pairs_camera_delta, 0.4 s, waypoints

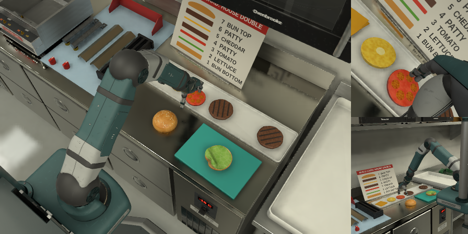R 61 -81 1431, -3 61 79, 56 -64 52, 96, tips 15 -11 123, 21 105 124, 4 105 125. Base. Camera 1207, -3 -55 -84

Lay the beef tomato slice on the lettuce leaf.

position x=+2 y=+10 z=+17 rotation rx=-1.4 ry=-0.7 rz=+0.5 thumb thumb_x=+0 thumb_y=+1 thumb_z=+0 index index_x=+0 index_y=-1 index_z=+0 | base forward=+0 left=+0 turn_left=+0.0
